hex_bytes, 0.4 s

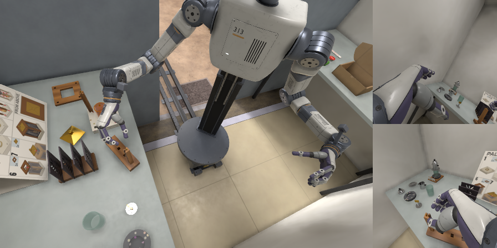R -172 647 311, 49 73 -47, -69 0 -72, 27, tips 15 26 125, 21 67 126, 4 67 125, -13 69 122, -27 70 110. L 505 598 221, -98 19 -6, 2 40 92, 96, tips 15 12 123, 21 -106 124, 4 -106 125, -13 -107 122, -28 -104 102. Base. Camera 855, 10 85 52, 99 -12 0

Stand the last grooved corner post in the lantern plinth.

85982D85581A7F97EAB8F800800800800800800800800800800800800800800800800800800800800800000800800800800800800800800800800800800800800800800800800
